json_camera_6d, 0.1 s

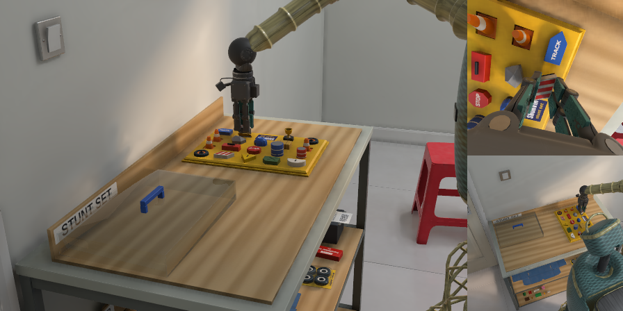R 33 -100 1947, 3 92 38, 34 -37 87, 25. Camera 1512, -3 -92 -38
{"arm": {"position": [0.033, -0.100, 1.947], "rotation": [-0.940, -0.107, 0.325, 0.341, -0.366, 0.866], "gripper": 0.025}}

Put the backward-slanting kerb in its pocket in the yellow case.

{"arm": {"position": [0.034, -0.096, 1.947], "rotation": [-0.940, -0.106, 0.324, 0.340, -0.366, 0.866], "gripper": 0.016}}
